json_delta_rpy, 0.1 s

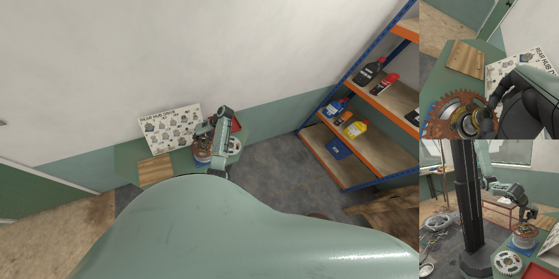R 590 -96 201, 0 -1 -100, 27 96 -1, 10, tips 23 35 129, 25 74 131, 8 54 77, -13 51 68. Base. Head -14 58. Camera 99 -17 992, 52 -13 -85, -24 -97 0

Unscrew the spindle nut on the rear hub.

{"arm": {"position": {"x": -0.3, "y": -0.4, "z": 0.3}, "rotation": {"roll": -0.1, "pitch": 0.2, "yaw": -9.8}, "grip": 0.12, "index": {"index_x": 0.0, "index_y": 1.7, "index_z": 0.0}}}
